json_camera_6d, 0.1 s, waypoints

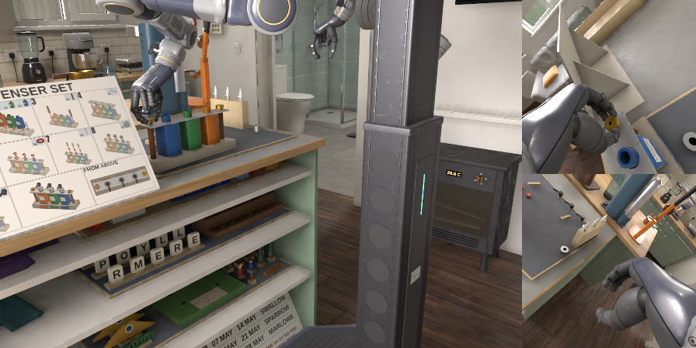R 221 -417 1546, 3 95 31, -87 -13 48, 34, tips 15 22 124, 24 72 126, 6 71 125, -10 40 66, -21 39 59. L -293 -147 1159, 3 95 31, 70 -24 67, 17, tips 16 -31 123, 24 -62 125, 6 -65 125, -10 -40 64, -21 -39 58. Base. Camera 1247, -3 -95 -32
{"right": {"position": [0.221, -0.417, 1.546], "rotation": [-0.493, 0.289, -0.821, -0.869, -0.128, 0.477], "gripper": 0.034, "thumb": [0.015, 0.022, 0.124], "index": [0.024, 0.072, 0.126], "middle": [0.006, 0.071, 0.125], "ring": [-0.010, 0.040, 0.066], "little": [-0.021, 0.039, 0.059]}, "left": {"position": [-0.293, -0.147, 1.159], "rotation": [-0.712, -0.198, 0.674, 0.702, -0.245, 0.669], "gripper": 0.017, "thumb": [0.016, -0.031, 0.123], "index": [0.024, -0.062, 0.125], "middle": [0.006, -0.065, 0.125], "ring": [-0.010, -0.040, 0.064], "little": [-0.021, -0.039, 0.058]}, "base": [0.000, 0.000, 0.000]}

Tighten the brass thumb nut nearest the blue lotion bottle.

{"right": {"position": [0.221, -0.417, 1.546], "rotation": [-0.481, 0.293, -0.827, -0.876, -0.124, 0.465], "gripper": 0.034, "thumb": [0.015, 0.021, 0.124], "index": [0.024, 0.072, 0.126], "middle": [0.006, 0.071, 0.125], "ring": [-0.010, 0.040, 0.066], "little": [-0.021, 0.039, 0.058]}, "left": {"position": [-0.293, -0.148, 1.157], "rotation": [-0.064, -0.316, 0.947, 0.997, -0.052, 0.050], "gripper": 0.002, "thumb": [0.017, -0.052, 0.116], "index": [0.022, -0.051, 0.122], "middle": [0.006, -0.054, 0.121], "ring": [-0.010, -0.040, 0.059], "little": [-0.020, -0.040, 0.055]}, "base": [0.001, 0.000, -0.001]}
